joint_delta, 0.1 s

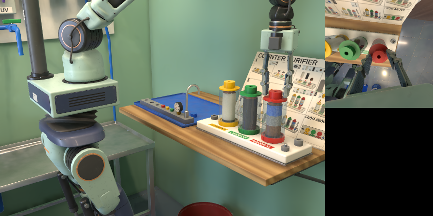R joints 55 49 25 69 -20 66 -52, 488 -408 205, -1 0 -100, 37 -93 0, 51. Torso joints 428. Base. Camera -385 -1095 479, 52 80 -29, 83 -56 -3

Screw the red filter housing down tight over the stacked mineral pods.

R530511554501457508249500 B500500500
